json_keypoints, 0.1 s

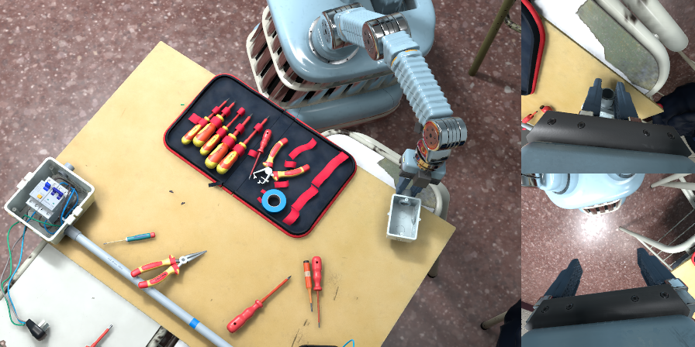R 311 37 947, 0 0 -100, 0 100 0, 94. L 96 762 808, 26 16 -95, -89 41 -17, 24. Camera 625 1309 2510, -11 -37 -92, -97 26 1
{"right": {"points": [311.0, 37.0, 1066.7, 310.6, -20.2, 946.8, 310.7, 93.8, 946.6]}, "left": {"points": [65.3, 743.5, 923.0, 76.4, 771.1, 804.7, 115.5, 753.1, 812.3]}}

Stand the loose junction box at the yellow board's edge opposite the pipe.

{"right": {"points": [310.9, 37.0, 1066.6, 310.7, -20.0, 946.6, 310.8, 94.0, 946.6]}, "left": {"points": [63.6, 744.4, 922.5, 77.0, 771.2, 804.8, 111.1, 755.5, 811.2]}}
